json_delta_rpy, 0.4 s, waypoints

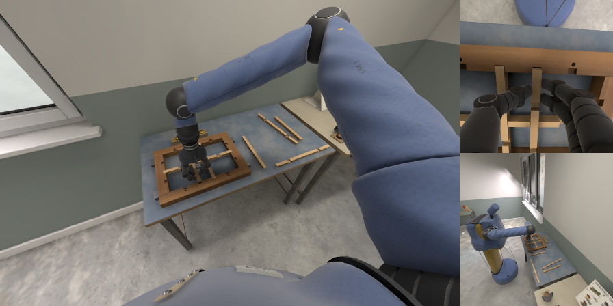R 556 109 55, -1 3 -100, -30 95 3, 9, tips 0 -17 175, 15 14 178, -15 15 178. Base. Head -5 47. Camera 136 -9 644, 67 -6 -74, -8 -100 0

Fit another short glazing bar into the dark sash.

{"arm": {"position": {"x": -1.8, "y": 2.2, "z": -6.0}, "rotation": {"roll": -0.2, "pitch": -0.4, "yaw": 0.6}, "grip": 0.00, "thumb": {"thumb_x": 0.0, "thumb_y": 28.0, "thumb_z": -14.7}, "index": {"index_x": 0.0, "index_y": -23.5, "index_z": -11.1}, "middle": {"middle_x": 0.0, "middle_y": -22.1, "middle_z": -10.1}}, "base": {"forward": -0.3, "left": 0.5, "turn_left": 0.0}}
